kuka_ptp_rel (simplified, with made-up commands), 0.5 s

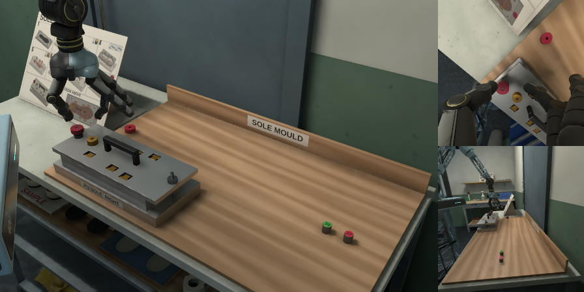R joints -87 32 -30 125 31 31 44, 307 463 148, 0 0 -100, 98 -19 0, 53, tips 0 -40 175, 30 116 163, 0 36 178, -30 119 162. Torso joints 599. Base. Camera 314 -640 729, 26 79 -55, 95 -32 0

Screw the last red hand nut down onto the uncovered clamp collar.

PTP_REL {A1 13.22, A2 7.26, A3 9.92, A4 -13.51, A5 -8.54, A6 2.73, A7 -32.38}
GRIP(53.0)
SET_index({index_x 0.0, index_y 4.7, index_z -4.0})
SET_ring({ring_x 0.0, ring_y 3.1, ring_z -3.1})
